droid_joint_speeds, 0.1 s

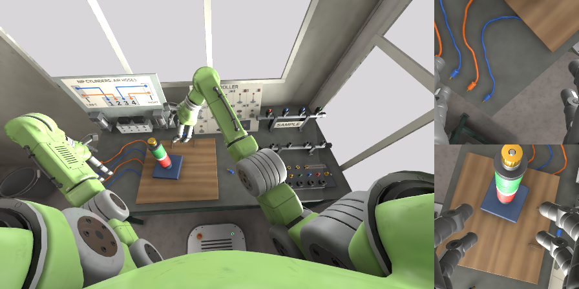R joints -25 4 88 18 74 -122 59, 495 138 323, -9 53 -84, 97 25 6, 70, tips 18 -43 147, 18 43 146, -18 43 146, -18 -43 147. L joints 42 -14 86 42 123 149 119, 407 472 242, 4 -5 -100, -75 -66 0, 126, tips 18 74 147, 18 -74 147, -18 -74 147, -18 74 147. Torso joints 803. Base. Camera 102 -3 835, 53 -4 -85, -7 -100 0

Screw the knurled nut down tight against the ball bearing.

done
